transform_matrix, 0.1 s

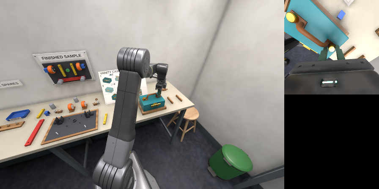R 397 -482 123, 0 0 -100, 58 -81 0, 28. Base. Camera -93 -44 613, 69 -38 -61, -48 -87 0
matrix: 0.814 0.581 0.000 0.397 0.581 -0.814 -0.002 -0.482 -0.001 0.001 -1.000 0.123; gripper: 0.028
base: 0.000 0.000 0.000

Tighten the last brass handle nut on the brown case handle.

matrix: 0.482 0.876 0.000 0.397 0.876 -0.482 -0.001 -0.482 -0.001 0.000 -1.000 0.123; gripper: 0.038
